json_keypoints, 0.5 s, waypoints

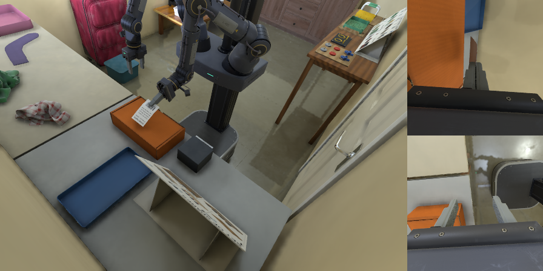R 411 -240 172, 0 0 -100, -100 0 0, 64. L 528 1 162, 94 0 -34, 34 0 94, 0. Base. Camera 1028 587 868, -56 -33 -76, -63 77 13
{"right": {"points": [411.4, -240.0, 291.7, 453.1, -239.8, 171.6, 369.3, -240.1, 171.7]}, "left": {"points": [414.8, 1.4, 202.8, 531.0, 1.4, 171.2, 524.1, 1.4, 152.3]}, "base": [0.0, 0.0, 0.000]}

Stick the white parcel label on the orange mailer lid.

{"right": {"points": [411.6, -240.0, 291.6, 453.3, -239.9, 171.5, 369.6, -240.3, 171.6]}, "left": {"points": [408.6, 1.4, 158.6, 524.8, 1.3, 127.1, 517.9, 1.4, 108.0]}}
